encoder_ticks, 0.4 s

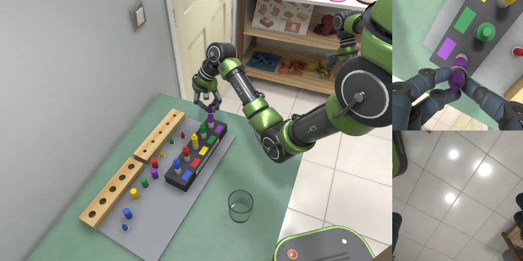R joints -3 55 20 2 -115 3, 660 -186 82, 0 0 -100, 100 0 0, 126, tips 0 -75 146, 12 74 147, -12 74 147. L joints 18 21 93 -30 -96 -131, 557 422 156, -8 -8 -99, 24 97 -10, 3, tips 0 12 145, 12 -15 147, -12 -2 144. Torso joints 675. Base. Camera -204 572 935, 64 -8 -76, -20 -98 -8
2013,2671,2279,2072,739,2085,126,0,-75,146,12,74,147,-12,74,147,2248,2289,3107,1702,954,557,3,0,12,145,12,-15,147,-12,-2,144,675,0,0,2048

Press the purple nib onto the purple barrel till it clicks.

2013,2671,2279,2072,739,2085,126,0,-75,146,12,74,147,-12,74,147,2249,2284,3096,1703,968,564,0,0,5,142,12,-3,143,-12,-2,144,675,0,0,2048
